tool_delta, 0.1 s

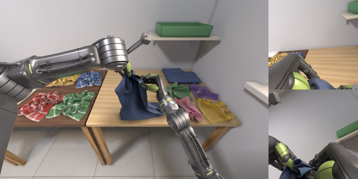R 28 253 399, -86 3 52, 38 -63 68, 1, tips 15 35 126, 23 51 126, 1 50 126, -13 47 122, -27 49 110. L -26 237 426, 30 88 36, 45 20 -87, 2, tips 13 -30 123, 21 -47 124, 7 -48 126, -12 -47 122, -28 -89 109. Base. Head 0 38. Camera 1317, 0 62 79, 100 0 0

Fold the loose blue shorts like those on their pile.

R499496489509492507499t504535484i496481491m503489494r500500500l500500500 L496514502491503505498t505474490i498516492m498510494r500500500l500500500 B500500500
